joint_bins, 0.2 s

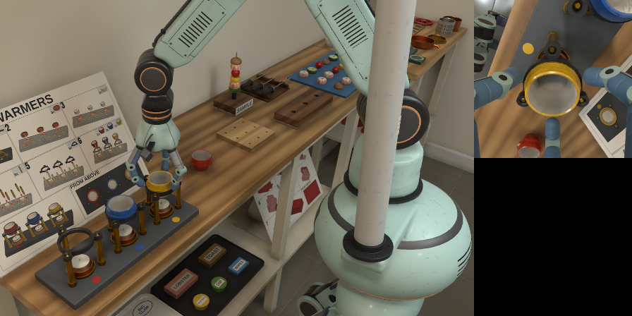R joints -35 25 109 -6 40 40, 368 267 116, -1 0 -100, 100 -2 -1, 70, tips 0 -43 146, 37 21 146, -37 21 146. Torso joints 284. Base. Camera -229 873 737, 45 -70 -55, -81 -58 6

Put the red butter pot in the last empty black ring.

128 123 127 129 133 127 128 128 128 128 128 128 128 128 128 128 128 128 128 128
